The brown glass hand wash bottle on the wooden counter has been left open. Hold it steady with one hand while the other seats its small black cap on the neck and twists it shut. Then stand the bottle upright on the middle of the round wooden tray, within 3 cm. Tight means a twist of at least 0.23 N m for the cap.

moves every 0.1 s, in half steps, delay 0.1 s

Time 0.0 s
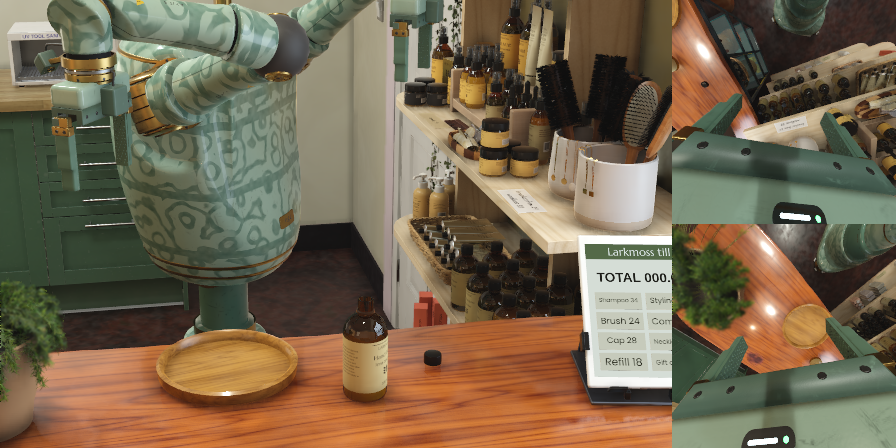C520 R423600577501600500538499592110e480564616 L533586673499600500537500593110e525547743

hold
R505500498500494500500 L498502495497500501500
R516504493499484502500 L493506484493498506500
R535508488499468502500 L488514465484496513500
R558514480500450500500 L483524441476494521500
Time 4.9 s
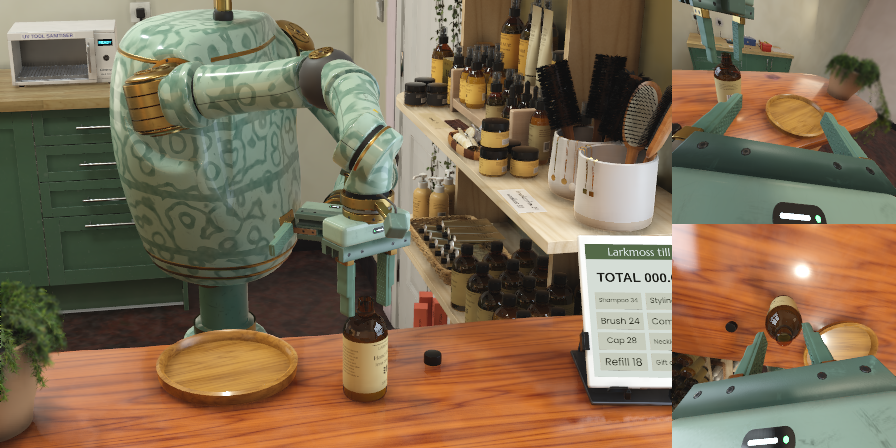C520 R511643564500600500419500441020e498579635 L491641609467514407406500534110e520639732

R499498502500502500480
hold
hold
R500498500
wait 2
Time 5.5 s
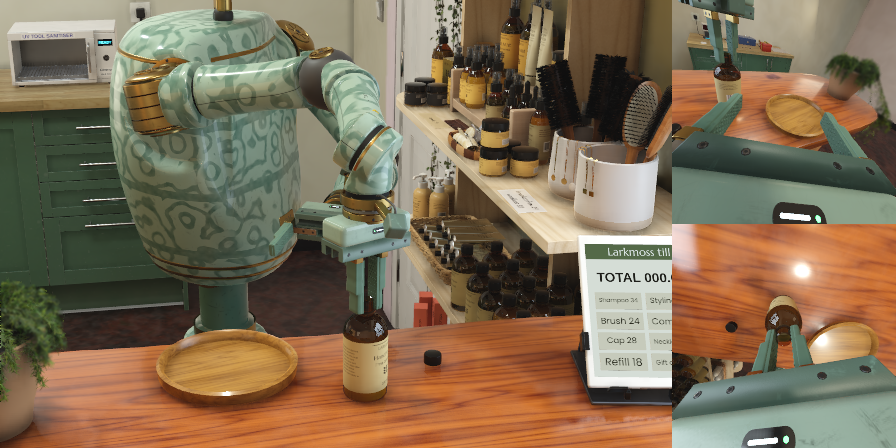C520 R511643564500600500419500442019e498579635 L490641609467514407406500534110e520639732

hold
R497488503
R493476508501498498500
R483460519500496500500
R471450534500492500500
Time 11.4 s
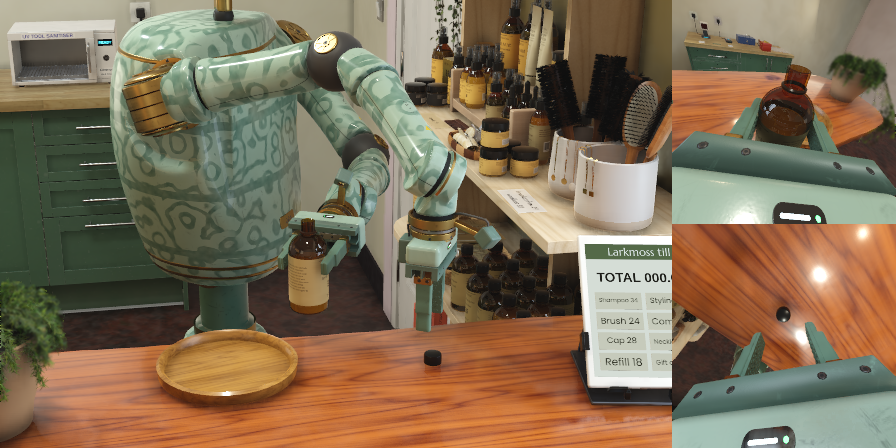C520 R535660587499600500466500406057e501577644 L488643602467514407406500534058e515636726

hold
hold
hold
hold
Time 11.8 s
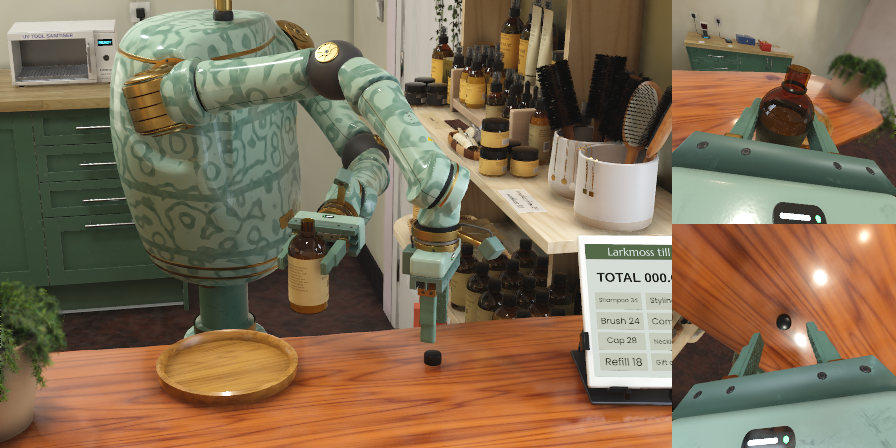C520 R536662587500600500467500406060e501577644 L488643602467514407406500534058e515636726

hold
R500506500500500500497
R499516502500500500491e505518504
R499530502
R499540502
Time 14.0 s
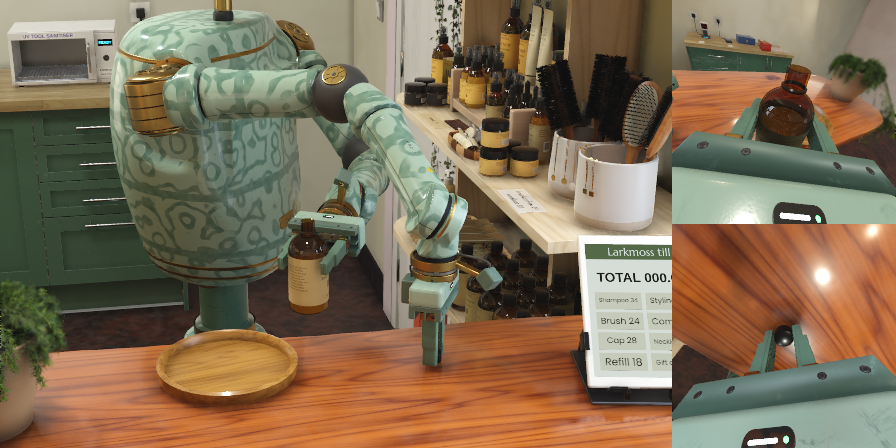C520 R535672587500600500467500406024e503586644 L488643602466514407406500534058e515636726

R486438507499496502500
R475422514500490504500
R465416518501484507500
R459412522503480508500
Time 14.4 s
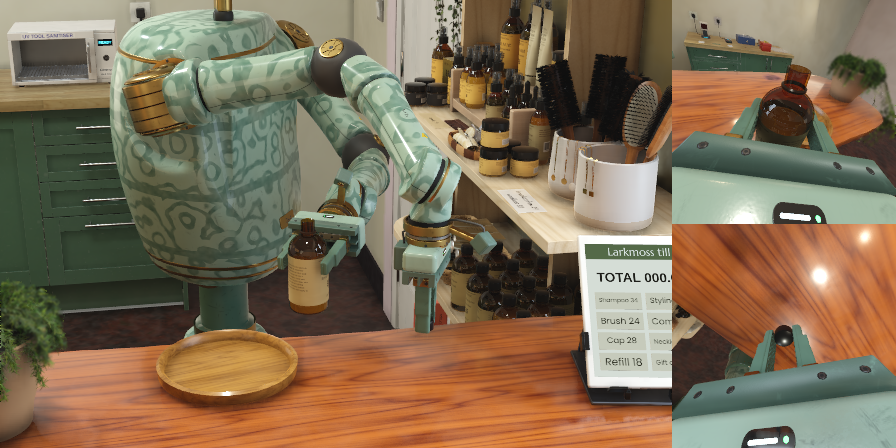C520 R531656589498600500474499403024e502574650 L488643602466514407406500534058e515636726

R456412523503478510500
R456412523503478510500
R456414523503478510500
R453416524502476512500
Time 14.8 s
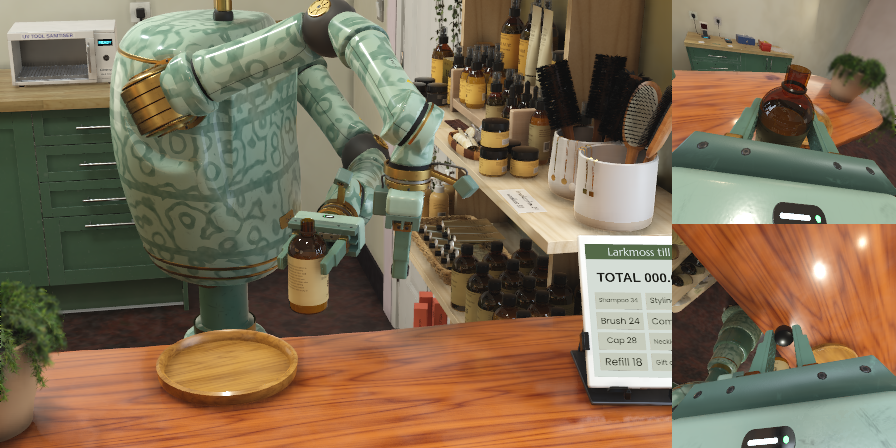C520 R522637594493600501491500400024e498560657 L488643602466514407406500534058e515636726

R448424526502476512500
R440436531500474511500
R432452535500474511500
R427472537500474511500e465454542
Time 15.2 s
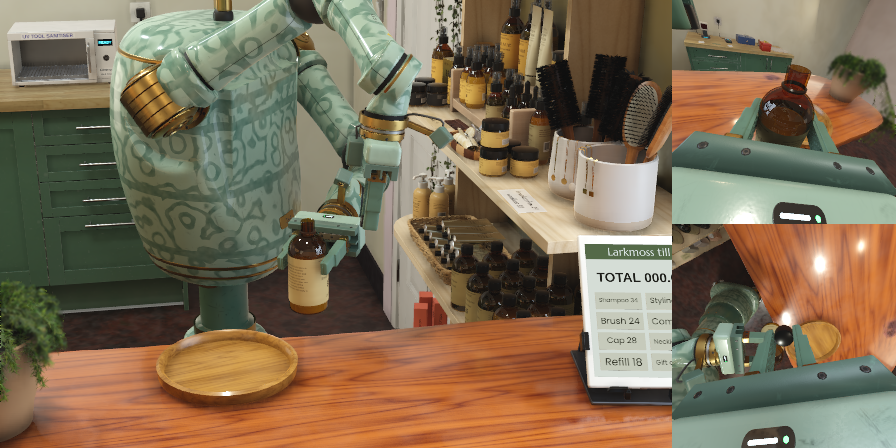C520 R509623600486599498510499400024e492549667 L488643602466514407406500534058e515636726

R427490537500474511500e456448534
R430500534500476511500e455450525
R440504530499478508500e461460521
R456506523500484506500e471472514
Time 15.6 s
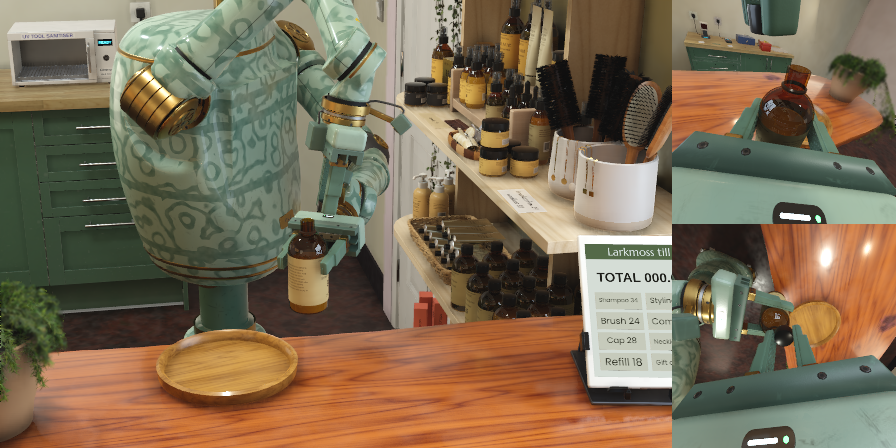C520 R494623607480598494528500404024e482539673 L488643602466514407406500534058e515636726

R472504515498492504500e482484508
R489500506499496502500
hold
hold
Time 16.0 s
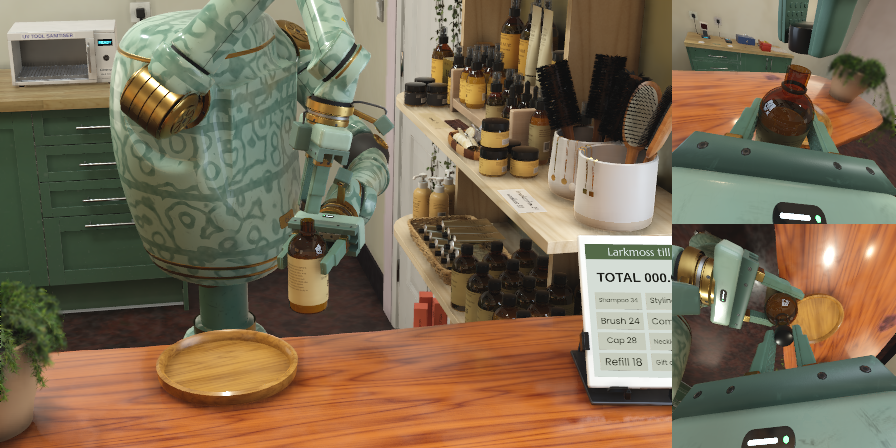C520 R491623609479597493532500405024e480536674 L488643602467514407406500534058e515636726

hold
R501510503
R502520505
R501518503
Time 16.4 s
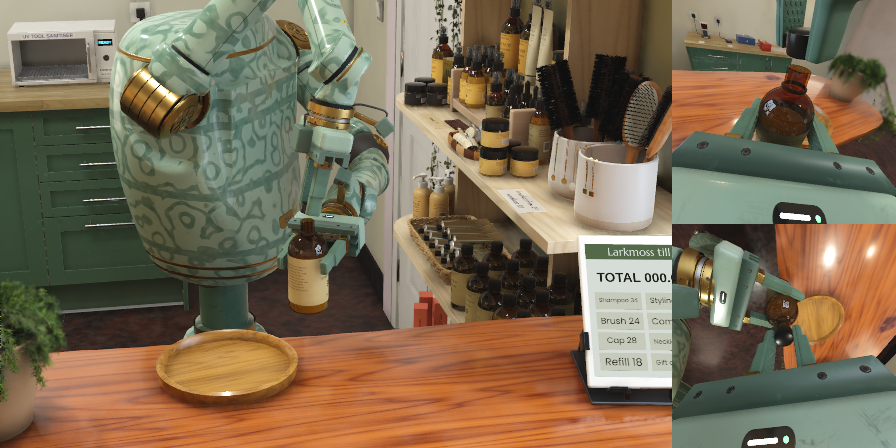C520 R491625609479597493532500405024e481537674 L488643602467514407406500534058e515636726

R499510502
R496504500
R492502499
R490502498
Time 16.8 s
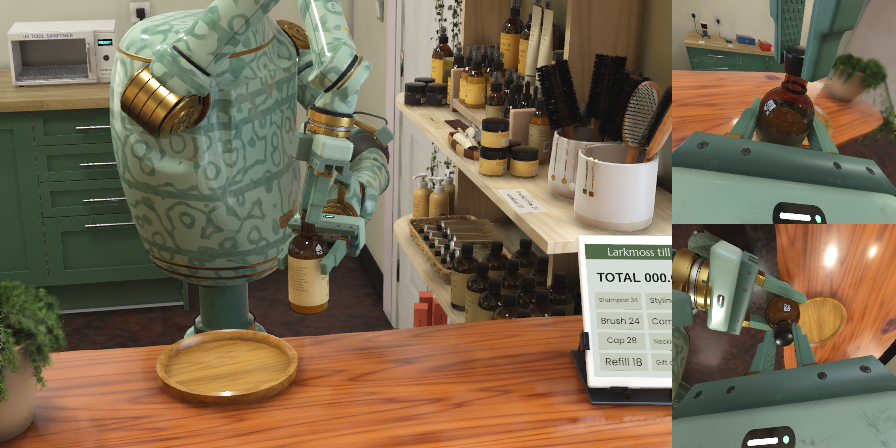C520 R490627609479597493532500405024e481538673 L488643602466514407406500534058e515636726

R490500498501500498500
R492502499503500493500
R494504500504500484500
R497506501506500481500
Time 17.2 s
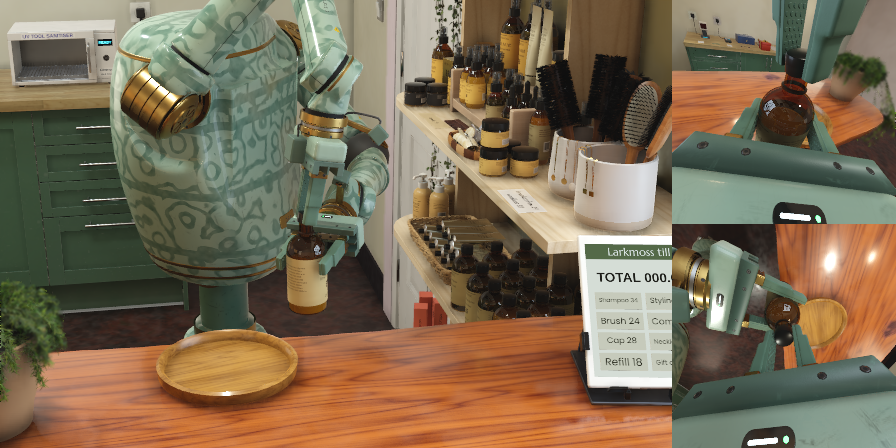C520 R490628609486599495532500405024e479535671 L487643602466514407406501534058e514636725

R499506502508500480500
R501506503508500481500
R501506503505500487500
R499506502
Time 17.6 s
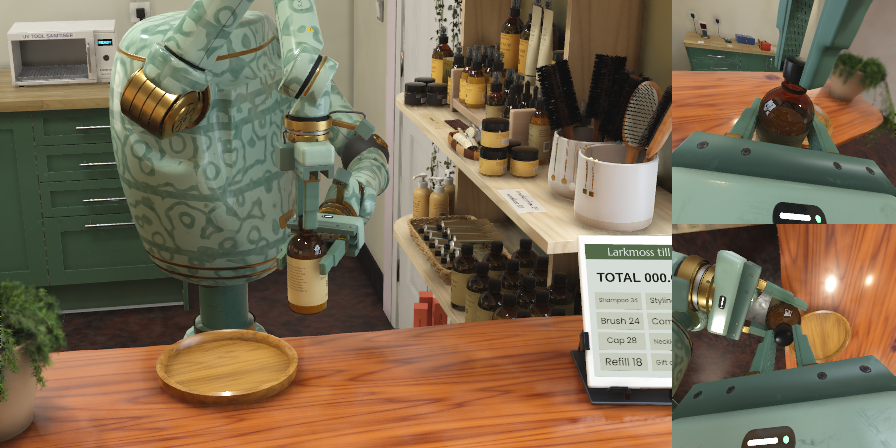C520 R490629609499600500532500405024e473530665 L488643602466514407406500534058e515636725

R499504502501504498500
R499504502497528501500
R497502501497554501500
R497502501500578500500
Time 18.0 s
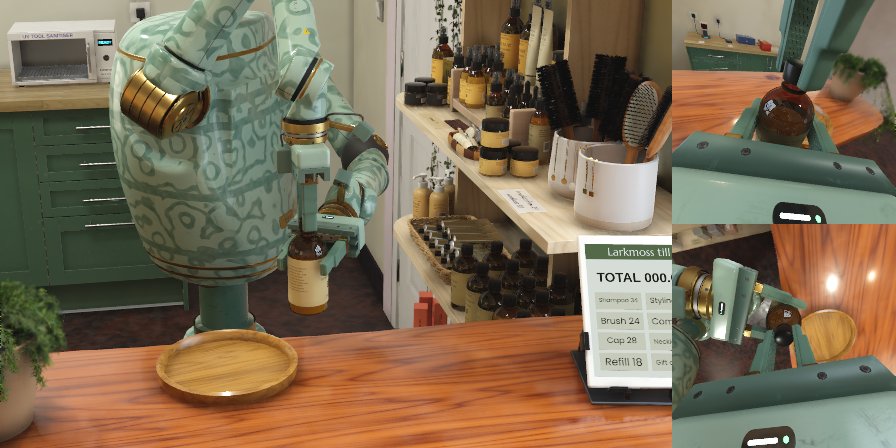C520 R490630609501600500512500401024e475532667 L488643602466514407406500534058e514636726

R497502501500594500500
R499502502499600502500
R499502502500600500500e525526519
R499502502500602500500e507508505
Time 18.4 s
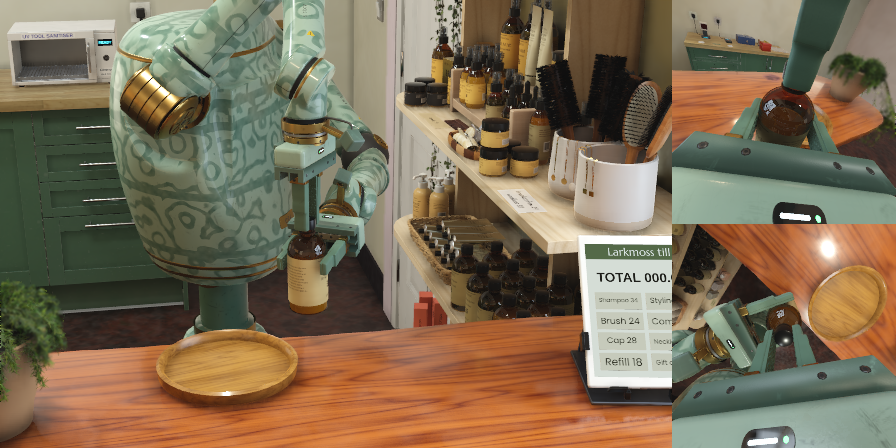C520 R491630609500600500442501419024e483539672 L488643602467514407406500534058e515636725

R497502501500602500500e501502503
R497502501498602499500e501500503
R499500502498602499500e501500503
R499500502501600498500e500500500
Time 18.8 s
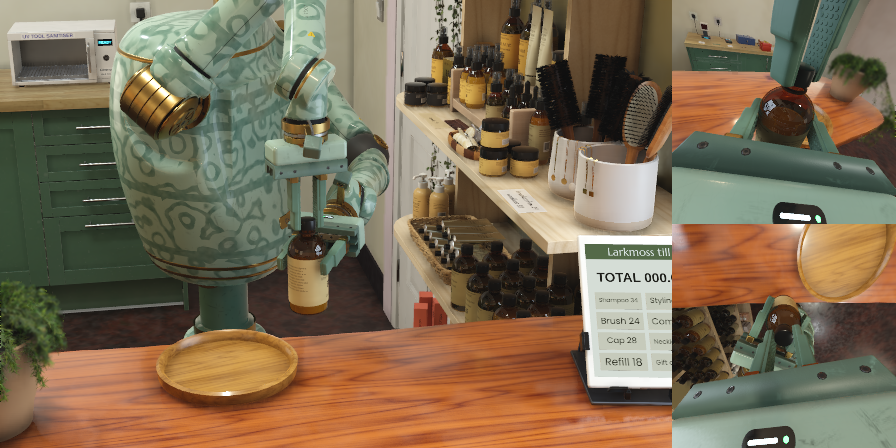C520 R490630609500600500402500482024e483539672 L488643602467514407406501534058e515636726

R499502502501602498500e500502500
R499502502499602497500e499500502
R499500502499602497500e499498502
R499500502499602497500e500500500
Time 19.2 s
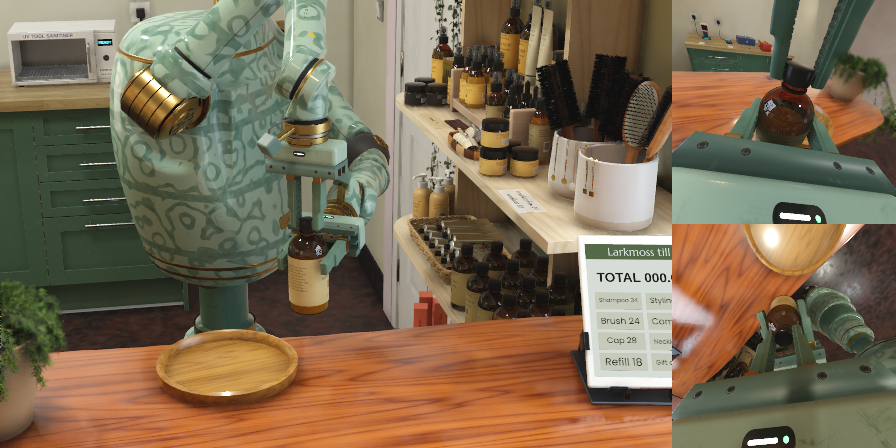C520 R490630609500600501417500556024e483539672 L488643602467513407406501534058e515636726

R499500502498600499500e500500500
R500500500498600499500e500500500
R500500500499602497500e500500500
R500500500499602497500e501502503
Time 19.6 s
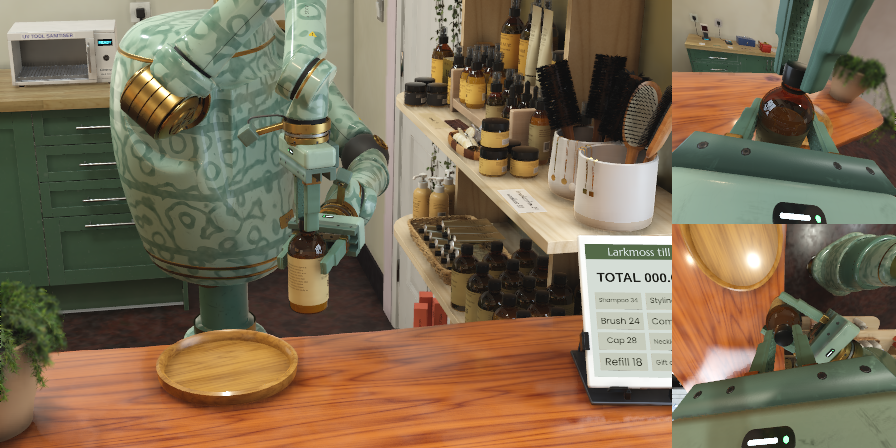C520 R490630609500600501480499598024e483539672 L488643602467513407406501534058e514636726

R500500500498600499500e500502504
R500500500496600498500e500500504
R500500500496600498500e500500504
R498500499498600499500e501500503
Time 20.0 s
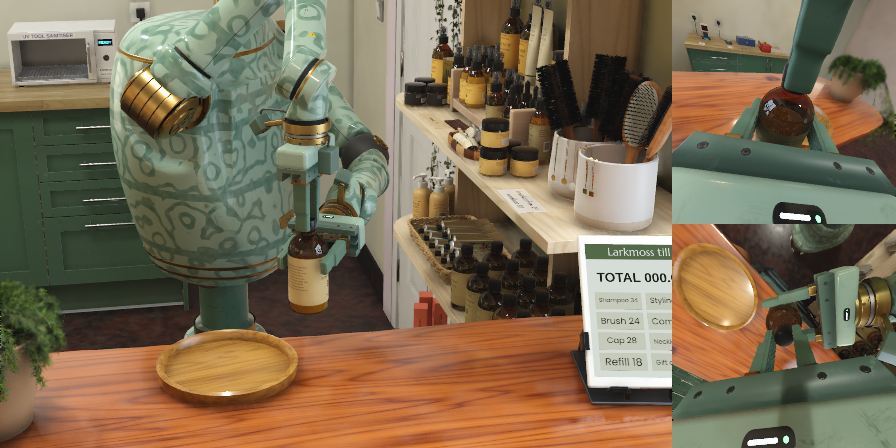C520 R491630609500600501554499584024e483539672 L488643602467513407406500534058e514637726

R498500499498598499500e500502504
R498500499496584498500e502502505
R500500500497568501500e502502505
R500498500497554501500e501502503
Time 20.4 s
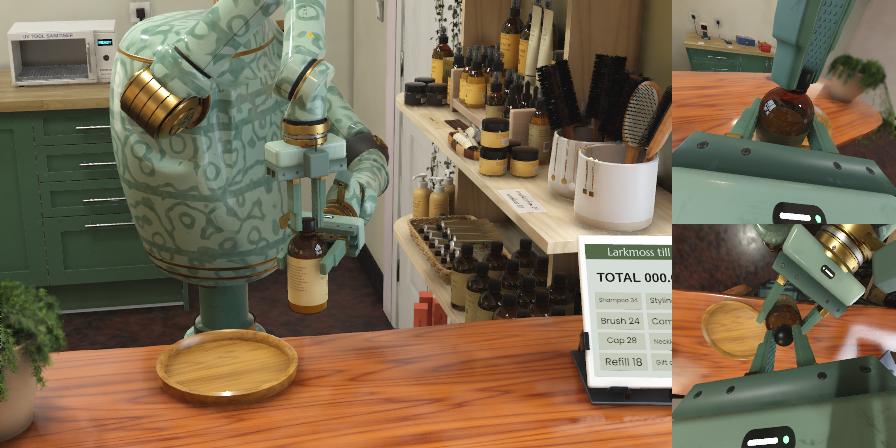C520 R490630609500600501594499535024e483539672 L488643602466513407406500534058e514636726

R498500499497540501500e502502505
R499498497498526499500
R501500498
hold
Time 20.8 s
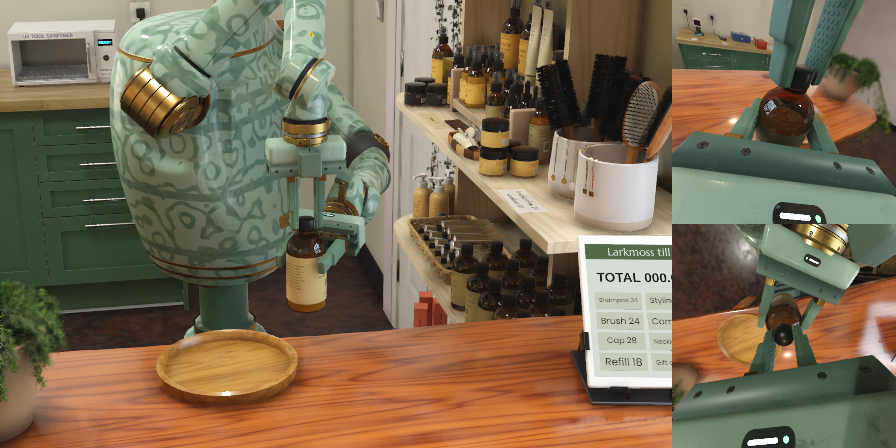C520 R490630609500600501598500520024e483539672 L487643603463515408407499537058e515636726

hold
L506500496499492497540
L506500496499492497540
L508504497499494497540
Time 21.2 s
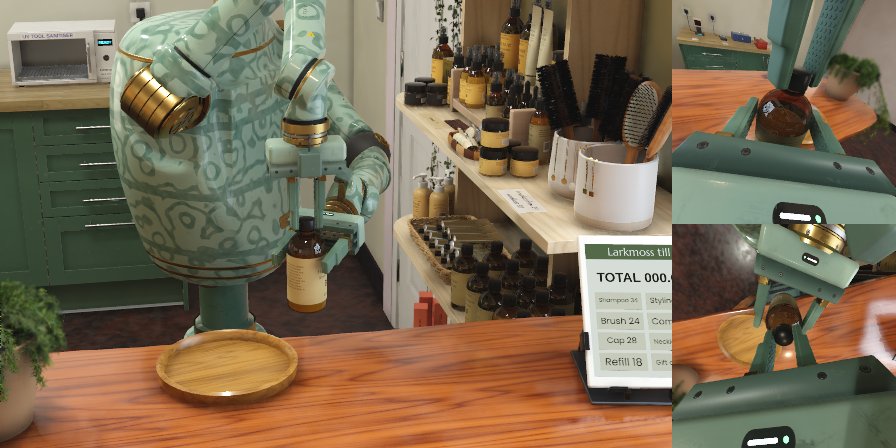C520 R490630609500600501599500517024e483539672 L487642603465515408406499535097e515635726

L505502498498496499500
hold
hold
R497496497 L500500504
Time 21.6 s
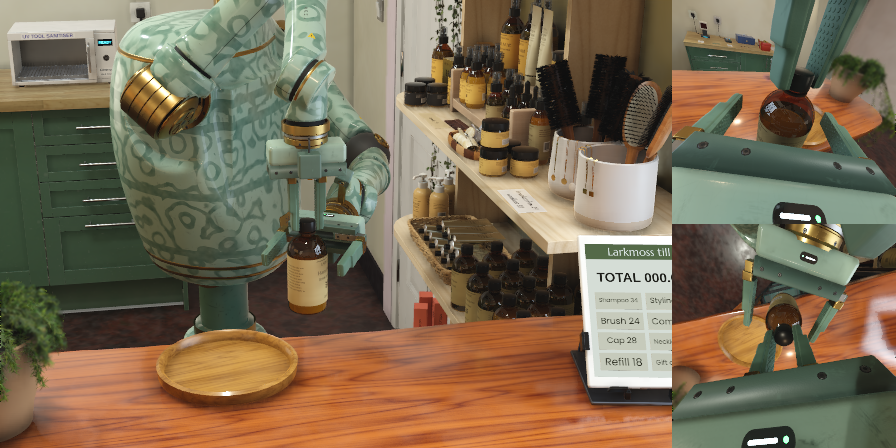C520 R490630609500600500599500516024e483539672 L488643602466514407406500534109e515636726

R493498484 L503500514
R486502466 L509500525
R475504444e496496442 L515500537
R458500429497502501500e489494426 L513500538
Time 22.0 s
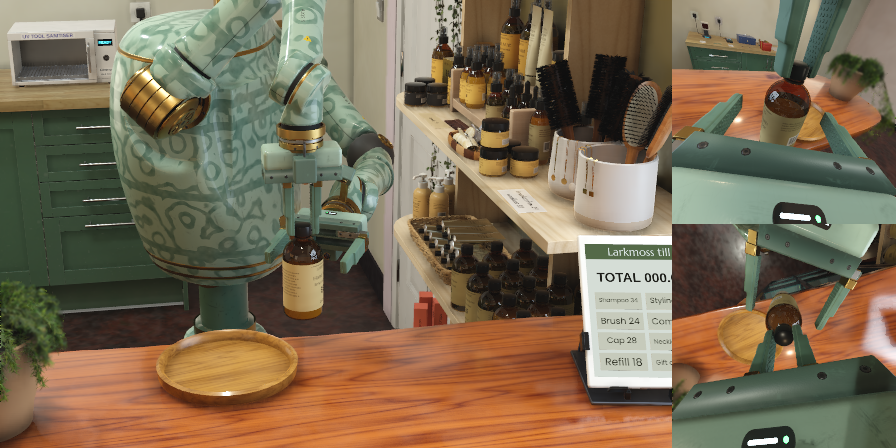C520 R487631602500600501599500517024e483539664 L490643608467514407406500534109e519638730

R439498423497508501500e482494421 L508498529
R424496426500512500500e475494423 L503498519
R416492431500512500500e470494425
R418498441498512499500e469496433
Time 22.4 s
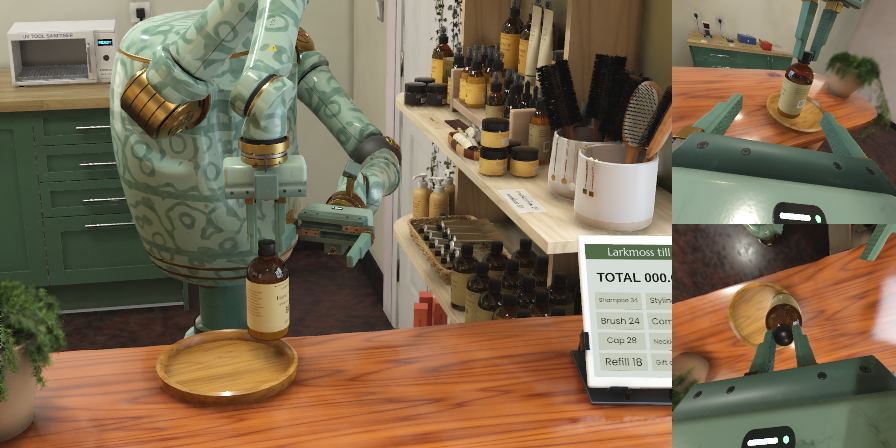C520 R472631585500600501600500509024e478538646 L491643612467514407406500534109e521640734

R427514451497512501500e474504437
R451526467499508502500
R480530485 L499498502
R498528499
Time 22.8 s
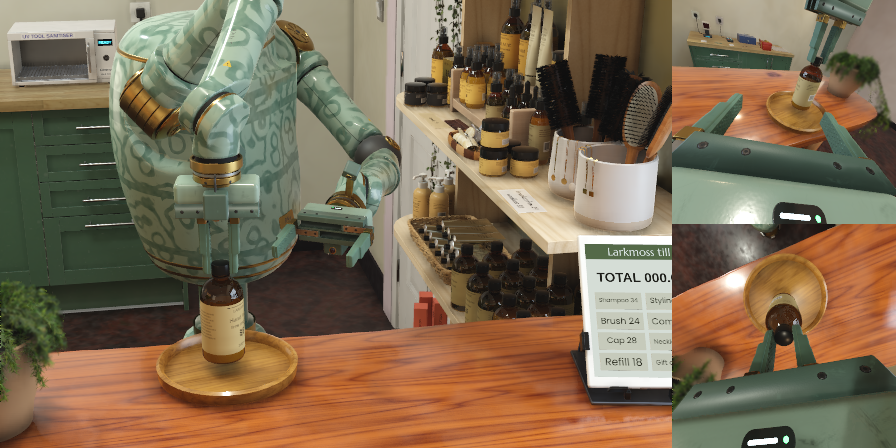C520 R461636577500600501600500503024e474539635 L491643611467514407406500534109e521639734

R501518503
R499508502
hold
R499498502
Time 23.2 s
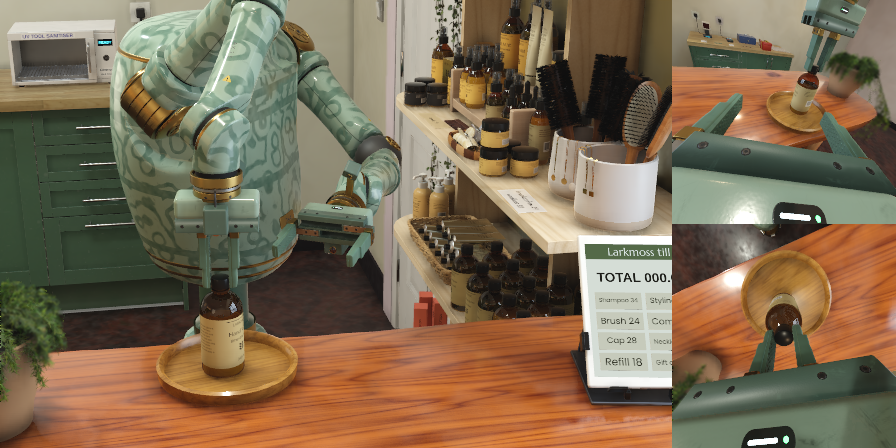C520 R461640577500600500600500504024e475541634 L491643612467514407406500534109e521640734

hold
hold
hold
hold
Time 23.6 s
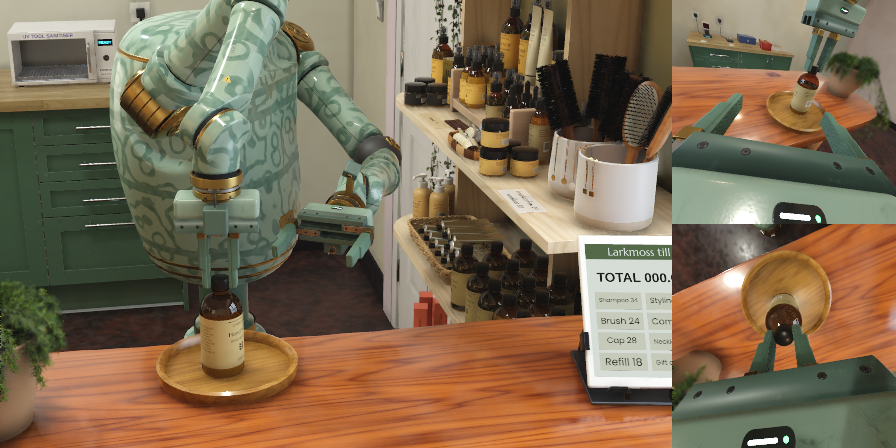C520 R462640577500600500600500504024e475541634 L491643612467514407406500534109e521640734

R501498503
hold
hold
hold
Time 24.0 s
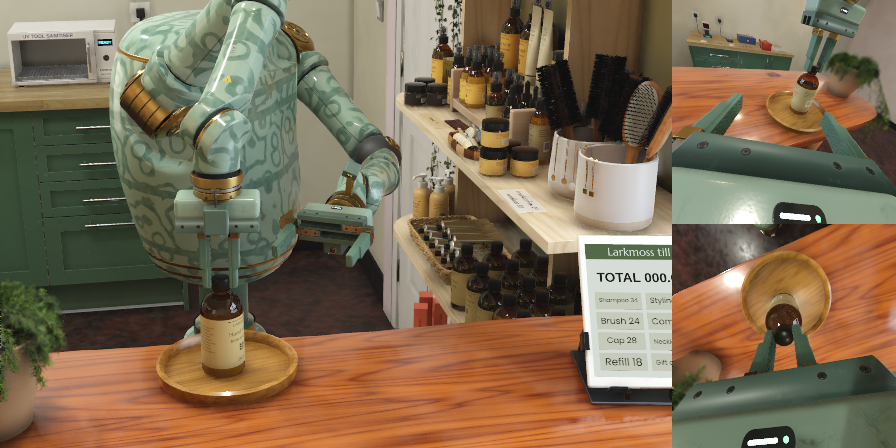C520 R462640577500600500600500503024e475541634 L491643612467514407406500534109e521640734

R499500502500500500535
hold
hold
hold
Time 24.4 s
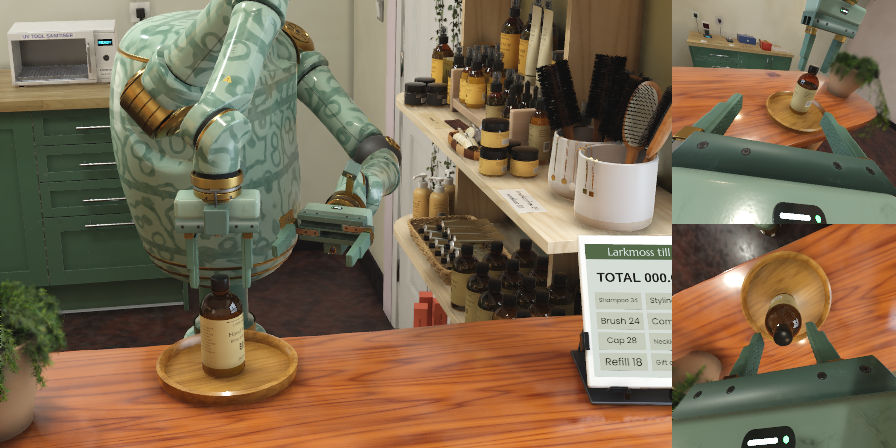C520 R462640577500600500600500504059e475541634 L491643612467514407406500534109e521640734

R499496502
R498488504
R499474508
R498460514e489478526
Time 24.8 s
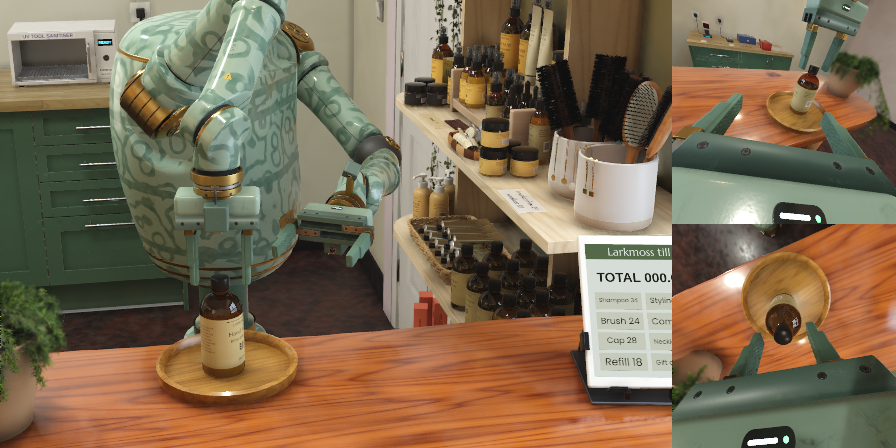C520 R462637578500600500600500504059e475540636 L491643612467514407406500534109e521640734

R497448523500500500517
R493438532
R493442538500500500540
R494452541e488474551
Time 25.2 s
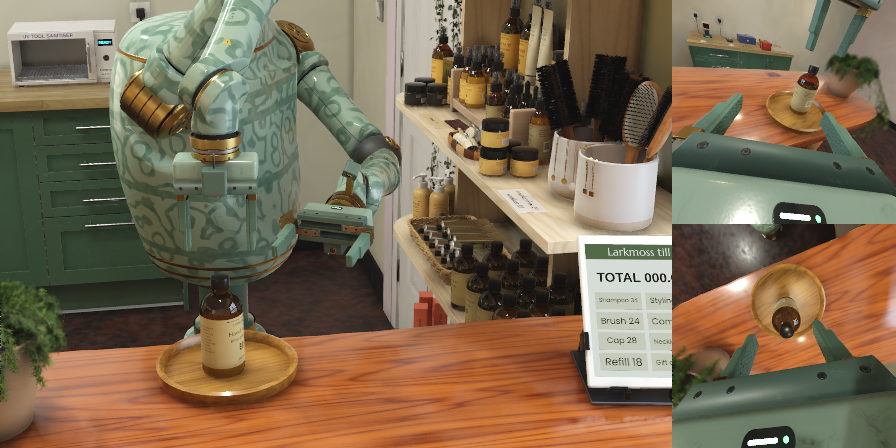C520 R461625584500600499600500504101e473534647 L491643612467514407406500534109e521640734

R496468535502500501508
R496480524
R497490512
hold
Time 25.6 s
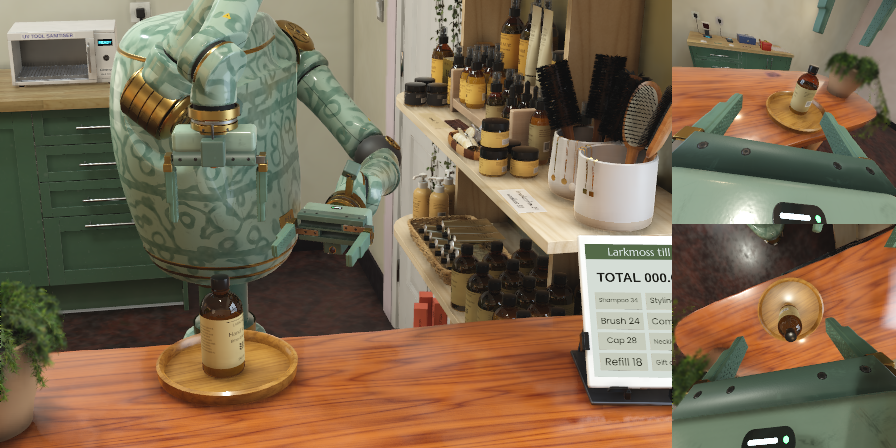C520 R460620590500600500600500504109e472531653 L491643612467514407406500534109e521639734

hold
R499500502
hold
hold
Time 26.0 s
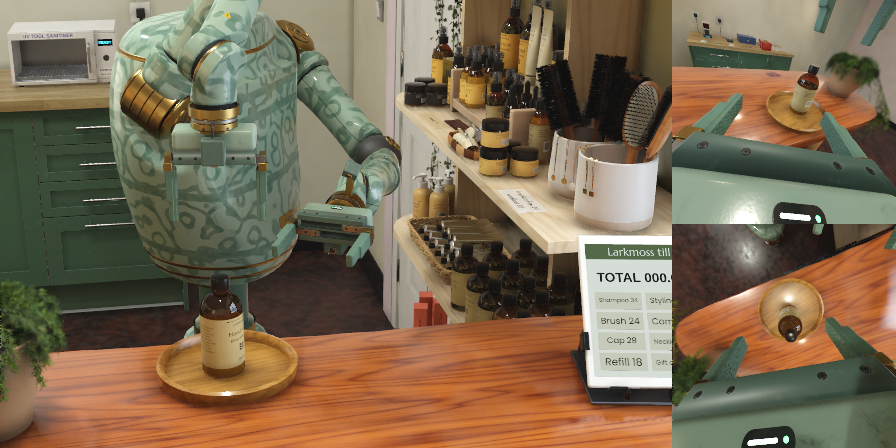C520 R460620590499600500600500504109e472531653 L491643612467514407406500534109e521639734

hold
hold
hold
hold
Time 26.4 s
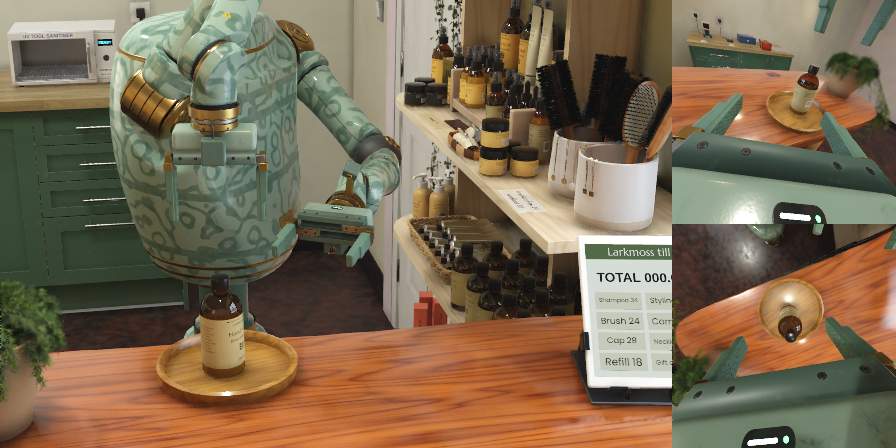C520 R460620590499600500600501504109e472531653 L491643612467514407406500534109e521639734

hold
hold
hold
hold
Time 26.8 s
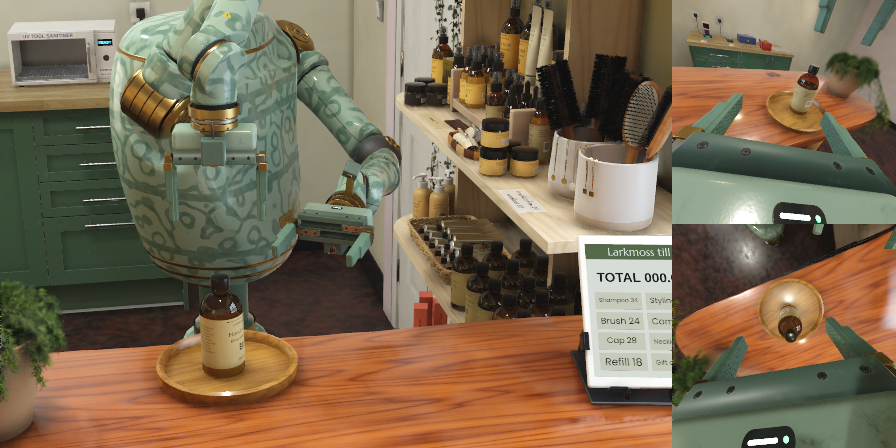C520 R460620590499600500600501504109e472531653 L491643612467514407406500534109e521639734

done
